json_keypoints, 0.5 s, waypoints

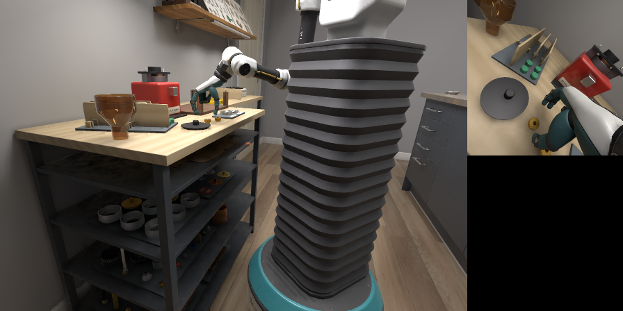R 363 -321 887, 0 0 -100, 81 -59 0, 60, tips 15 9 124, 24 84 125, 6 85 125, -10 40 66, -22 39 59. Base. Camera 720 560 1025, -46 -83 -32, -88 48 2
{"arm": {"points": [362.8, -321.5, 1007.3, 330.2, -298.0, 887.3, 395.3, -344.9, 887.3], "thumb": [15.2, 9.1, 124.1], "index": [24.0, 84.1, 125.1], "middle": [5.9, 84.6, 124.9], "ring": [-10.1, 40.1, 65.9], "little": [-21.7, 38.9, 59.2]}, "base": [0.0, 0.0, 0.000]}

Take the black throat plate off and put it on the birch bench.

{"arm": {"points": [435.9, -443.0, 1146.6, 406.7, -415.3, 1026.5, 465.3, -471.0, 1026.7], "thumb": [15.3, 8.3, 124.1], "index": [24.0, 84.8, 125.0], "middle": [5.9, 85.2, 124.8], "ring": [-10.1, 39.9, 66.1], "little": [-21.5, 38.8, 59.2]}, "base": [0.1, -0.1, 0.000]}
